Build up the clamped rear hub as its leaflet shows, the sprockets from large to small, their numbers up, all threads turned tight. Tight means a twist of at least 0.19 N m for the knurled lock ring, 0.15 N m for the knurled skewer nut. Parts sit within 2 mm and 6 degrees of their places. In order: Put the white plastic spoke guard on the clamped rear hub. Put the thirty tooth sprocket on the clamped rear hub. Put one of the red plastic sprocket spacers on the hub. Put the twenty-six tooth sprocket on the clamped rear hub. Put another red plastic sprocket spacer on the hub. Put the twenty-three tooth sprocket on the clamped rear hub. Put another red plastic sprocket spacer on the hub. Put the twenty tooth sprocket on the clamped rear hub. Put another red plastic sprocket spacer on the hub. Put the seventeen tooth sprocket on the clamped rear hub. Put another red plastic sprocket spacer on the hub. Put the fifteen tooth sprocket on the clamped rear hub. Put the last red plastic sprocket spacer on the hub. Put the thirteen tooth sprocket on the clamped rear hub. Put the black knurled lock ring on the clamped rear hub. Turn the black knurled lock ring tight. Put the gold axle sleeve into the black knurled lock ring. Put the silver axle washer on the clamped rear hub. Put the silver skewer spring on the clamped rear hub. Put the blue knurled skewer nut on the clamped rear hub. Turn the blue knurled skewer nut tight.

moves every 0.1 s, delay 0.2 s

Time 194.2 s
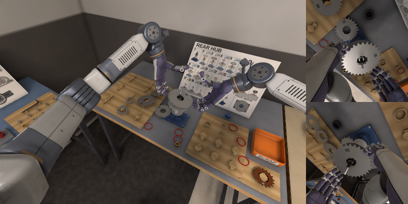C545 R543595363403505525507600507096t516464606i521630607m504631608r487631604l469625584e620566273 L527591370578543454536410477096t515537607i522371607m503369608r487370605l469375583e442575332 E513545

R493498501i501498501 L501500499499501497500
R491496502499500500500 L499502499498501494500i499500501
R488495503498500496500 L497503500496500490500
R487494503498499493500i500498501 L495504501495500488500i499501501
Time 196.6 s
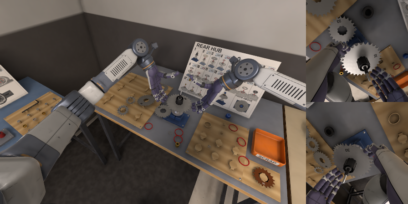C545 R539601365406523524524597499096t516464606i522629607m503630608r487631604l469625584e616562279 L522600372584525451519403483096t515537607i521370607m504369608r487370605l469375583e436585328 E513545

R503499498i499500500 L496499501
R507498496i500501500m501495503 L492498503i500499499
R513496495m500497502 L487495505m500504502
R520489492i501501499m499500500 L481489507m500501500
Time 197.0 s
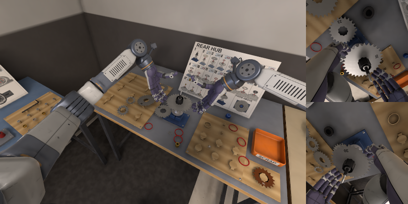C545 R540601364405522524523597500096t516464606i520628608m506626610r487631604l469625584e617561278 L521600372584524451518403483096t515537607i521371608m505374611r487370605l469375583e435585328 E513545

R523479491500500500500m499506497 L477479508m499494497
R519478492m498507496 L481478507m499492496
R510487496 L490486504
Lm499497498
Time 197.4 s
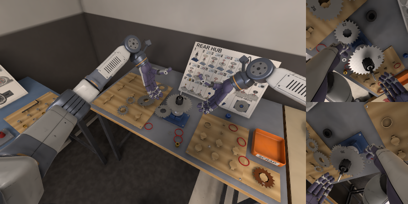C545 R547596361405521524522598500096t516464606i521630607m505625611r487631604l469625584e621560273 L514596375584522451516403484096t515537607i521371607m505376612r487370605l469375583e432583328 E513545

R500500501 L500500501
Rm500501500
hold
Rt500502503i499497504m500493503r500498501
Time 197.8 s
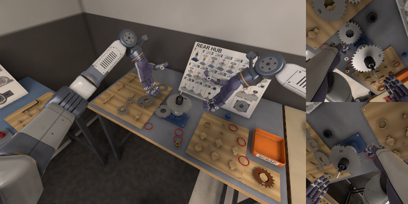C545 R549593360405521524522598500096t516464606i521630607m504630608r487631604l469625584e622559272 L512593376584522451516403484096t515537607i521371607m504370608r487370605l469375583e431581329 E513545

Rt500508509i497490510m500465507r499481508l501493508
Rt501515513i495481514m501429491r500434503l504462521
Rt500519513i496479513m502426467r502419477l508426507
Rt501516509m502452460r503436453l508425472
